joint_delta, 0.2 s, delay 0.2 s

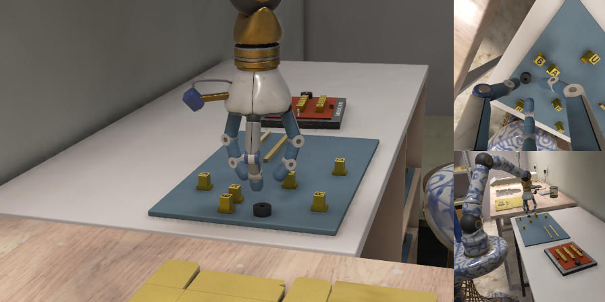R joints -52 27 -17 93 9 61 115, 434 303 66, 0 0 -100, 13 -99 0, 37, tips 0 -26 147, 23 13 147, -23 14 147. Torso joints 462. Base. Camera 165 1185 395, 32 -90 -31, -94 -33 -3

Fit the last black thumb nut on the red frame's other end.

R482519485502515481490501t500500500i500500500m500500500 B500500500
